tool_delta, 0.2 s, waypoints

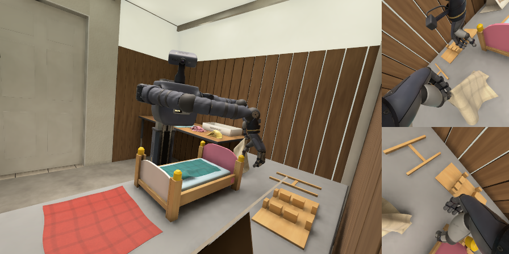R 329 258 820, -30 93 22, 75 37 -54, 57, tips 14 11 124, 21 82 125, 4 82 125, -12 83 122, -27 85 109. L 375 189 1046, 1 100 0, -50 0 87, 0, tips 17 -41 124, 22 -54 126, 5 -49 125, -12 -47 122, -27 -50 110. Base. Camera 390, 2 16 99, 99 -13 0

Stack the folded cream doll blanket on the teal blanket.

R499514511504500500499t500500500i500500500m500500500r500500500l500500500 L500500500500500500500t500485494i499512495m500504498r500500500l500500500 B500500500
